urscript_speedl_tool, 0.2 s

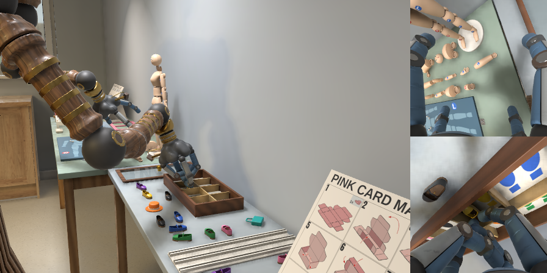R -57 464 1333, 39 92 -4, 85 -34 39, 0, tips 0 35 115, 12 0 175, 0 -8 139, -12 0 175. L -385 320 1734, 38 78 49, 70 10 -70, 195, tips 0 110 179, 110 0 179, 0 -110 179, -110 0 179. Base. Camera 500, 0 21 98, 100 0 0

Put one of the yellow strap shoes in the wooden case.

speedl(in_tool([-0.003, -0.004, 0.009, 0.00, 0.00, 0.00]), a=5) # right
rq_move(255) # right
set_thumb([0.000, 0.000, 0.000]) # right
set_index([0.000, 0.000, 0.000]) # right
set_middle([0.000, 0.000, 0.000]) # right
set_ring([0.000, 0.000, 0.000]) # right
speedl(in_tool([0.000, 0.000, 0.000, 0.00, 0.00, 0.00]), a=5) # left
rq_move(0) # left
set_thumb([0.000, 0.000, 0.000]) # left
set_index([0.000, 0.000, 0.000]) # left
set_middle([0.000, 0.000, 0.000]) # left
set_ring([0.000, 0.000, 0.000]) # left
set_base([0.000, 0.000, 0.00])
